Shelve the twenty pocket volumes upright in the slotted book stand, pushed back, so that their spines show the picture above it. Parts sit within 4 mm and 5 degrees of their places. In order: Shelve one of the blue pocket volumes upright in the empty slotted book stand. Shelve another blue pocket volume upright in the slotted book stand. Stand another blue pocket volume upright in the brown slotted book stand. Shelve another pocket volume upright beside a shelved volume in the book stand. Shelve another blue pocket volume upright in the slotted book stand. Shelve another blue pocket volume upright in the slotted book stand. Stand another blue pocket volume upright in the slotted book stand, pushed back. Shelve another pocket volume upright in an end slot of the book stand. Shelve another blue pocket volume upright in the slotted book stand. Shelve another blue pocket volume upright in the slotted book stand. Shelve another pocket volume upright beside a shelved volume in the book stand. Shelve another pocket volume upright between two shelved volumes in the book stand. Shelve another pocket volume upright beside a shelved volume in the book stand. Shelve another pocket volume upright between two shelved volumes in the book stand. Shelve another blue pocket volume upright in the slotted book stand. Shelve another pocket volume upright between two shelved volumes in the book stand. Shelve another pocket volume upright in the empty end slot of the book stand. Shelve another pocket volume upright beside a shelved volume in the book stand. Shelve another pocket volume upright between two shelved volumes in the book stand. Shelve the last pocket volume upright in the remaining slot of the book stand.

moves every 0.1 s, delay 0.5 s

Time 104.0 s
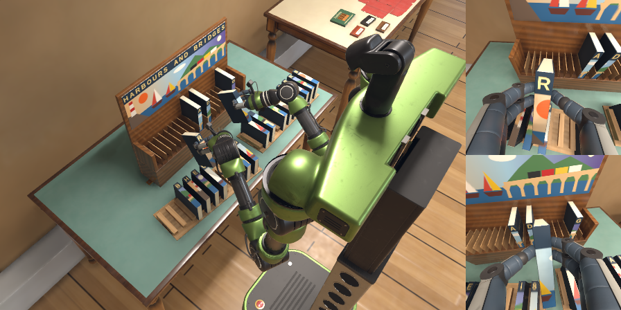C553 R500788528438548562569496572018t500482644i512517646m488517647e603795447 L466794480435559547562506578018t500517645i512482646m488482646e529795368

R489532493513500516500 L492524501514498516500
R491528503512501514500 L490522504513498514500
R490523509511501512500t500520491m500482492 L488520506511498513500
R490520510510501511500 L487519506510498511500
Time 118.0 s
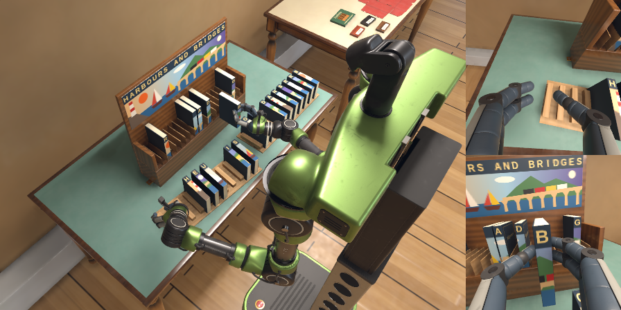C553 R504811541429495570570500571018t500482645i512518646m488517646e604795445 L433824424445571544563500578030t500524645i512477647m488477646e535795362

hold
R500498500
hold
hold
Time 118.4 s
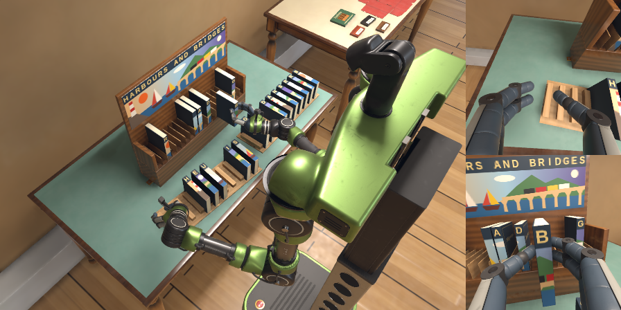C553 R500811543429495570570500571018t500482645i512518646m488517646e601795448 L433824424445571544563500578030t500524645i512477647m488477646e535795362

hold
R506499495
R511499491
R511498491
hold
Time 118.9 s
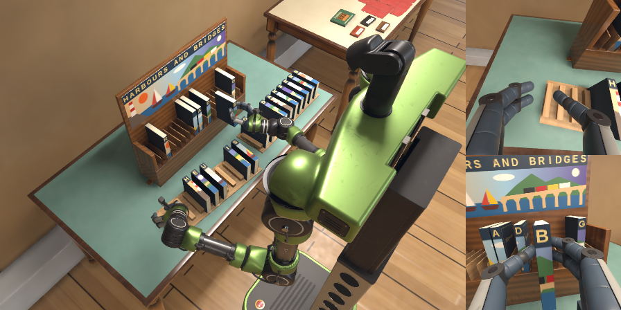C553 R500811543429495570570500571018t500482645i512518646m488517646e601795448 L433824424445571544563500578030t500524645i512477647m488477646e535795362

hold
hold
hold
R502500499502499502500
R503500500504499504500
